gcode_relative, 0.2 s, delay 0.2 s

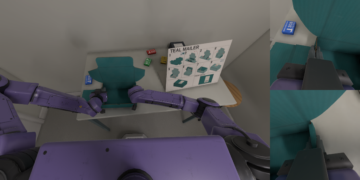R 456 -20 28, 54 0 -84, 0 -100 0, 14. L 466 204 52, 82 -1 -58, 0 -100 1, 7. Base. Head -2 61. Camera 112 -2 676, 48 -2 -88, -4 -100 0

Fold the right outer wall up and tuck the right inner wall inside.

T1 G91 G1 X-0.1 Y0.1 Z5.6 A0.0 B0.0 C0.0 S8.3
T2 G91 G1 X0.2 Y0.8 Z3.6 A0.5 B-0.2 C0.0 S21.7
